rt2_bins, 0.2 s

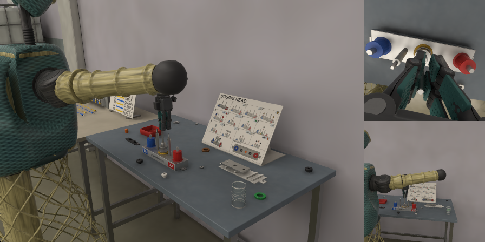R 522 -310 173, 0 0 -100, -16 -99 0, 9. Base. Camera -377 -1515 668, 61 73 -30, 76 -65 -4

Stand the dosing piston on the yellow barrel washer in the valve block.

0 128 128 122 128 128 128 240 128 128 128
